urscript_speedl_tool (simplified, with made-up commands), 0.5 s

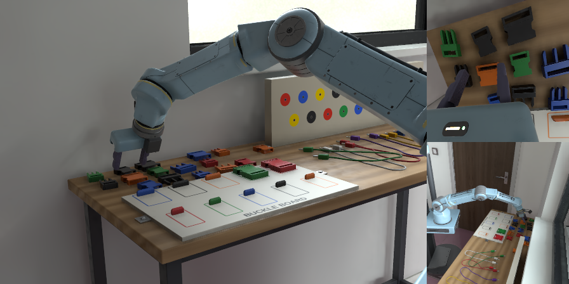R -177 315 1137, -28 86 42, 84 1 54, 55. Base. Camera 1160, -1 24 97, 100 3 0

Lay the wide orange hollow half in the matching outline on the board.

speedl(in_tool([-0.024, 0.003, 0.041, 0.00, 0.00, 0.00]), a=5)
rq_move(62)
set_base([0.000, 0.000, 0.000])
